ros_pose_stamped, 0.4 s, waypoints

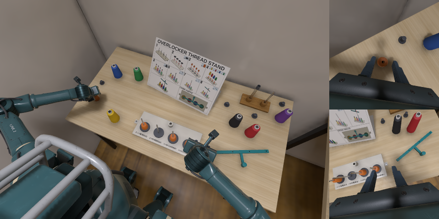R 407 -220 213, 49 0 -87, 0 -100 0, 43. L 449 463 63, 32 39 -86, 77 -64 0, 47. Base. Camera 181 -207 963, 37 24 -90, 46 -88 -5
right_pose: {position: {x: 0.4069, y: -0.2202, z: 0.2132}, orientation: {x: 0.968, y: 0.001, z: 0.252, w: 0.001}}
right_gripper: {position: 0.0434}
left_pose: {position: {x: 0.4490, y: 0.4628, z: 0.0627}, orientation: {x: -0.874, y: -0.411, z: -0.234, w: 0.112}}
left_gripper: {position: 0.0465}
base: {forward: 0.0000, left: 0.0000, turn_left: 0.000}

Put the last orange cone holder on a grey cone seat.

right_pose: {position: {x: 0.4070, y: -0.2201, z: 0.2131}, orientation: {x: 0.968, y: 0.001, z: 0.252, w: 0.001}}
left_pose: {position: {x: 0.4488, y: 0.4631, z: 0.0319}, orientation: {x: -0.875, y: -0.410, z: -0.233, w: 0.113}}
left_gripper: {position: 0.0065}
base: {forward: 0.0002, left: 0.0000, turn_left: 0.000}
